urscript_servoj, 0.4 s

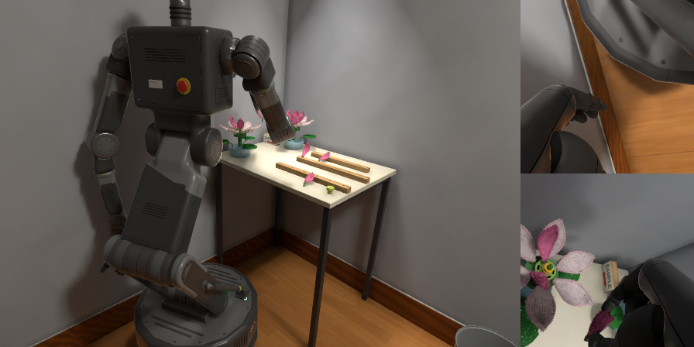R joints 36 9 -30 122 18 -109 5, 434 -75 1014, 10 -16 -98, 85 53 0, 15, tips 15 26 124, 15 66 125, 7 45 62, -10 43 55, -22 42 50. L joints -24 13 -30 33 -13 -13 43, -154 289 415, -67 10 -73, -74 -3 67, 96, tips 15 12 123, 21 -106 124, 4 -106 125, -13 -107 122, -28 -104 102. Torso joints 352. Base. Camera -910 -615 1256, 87 33 -36, 37 -93 3
servoj([0.6221, 0.1637, -0.5203, 2.1234, 0.3069, -1.8999, 0.0948]) # right
rq_move(216) # right
set_thumb([0.015, 0.026, 0.124]) # right
set_index([0.015, 0.066, 0.125]) # right
set_middle([0.007, 0.045, 0.062]) # right
set_ring([-0.010, 0.043, 0.055]) # right
set_little([-0.022, 0.042, 0.050]) # right
servoj([-0.4130, 0.2351, -0.5168, 0.5691, -0.2228, -0.2268, 0.7451]) # left
rq_move(0) # left
set_thumb([0.015, 0.012, 0.123]) # left
set_index([0.021, -0.106, 0.124]) # left
set_middle([0.004, -0.106, 0.125]) # left
set_ring([-0.013, -0.107, 0.122]) # left
set_little([-0.028, -0.104, 0.102]) # left
set_torso([0.352])
set_base([0.000, 0.000, 0.0000])

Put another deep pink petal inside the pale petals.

servoj([0.8107, 0.1999, -0.7891, 1.9708, 0.5732, -1.6779, 0.1352]) # right
rq_move(255) # right
set_thumb([0.016, 0.039, 0.121]) # right
set_index([0.017, 0.054, 0.121]) # right
set_middle([0.007, 0.044, 0.063]) # right
set_ring([-0.010, 0.044, 0.055]) # right
set_little([-0.022, 0.041, 0.051]) # right
servoj([-0.4076, 0.2309, -0.5140, 0.5566, -0.2278, -0.2199, 0.7466]) # left
set_torso([0.353])
set_base([0.000, 0.000, -0.0003])
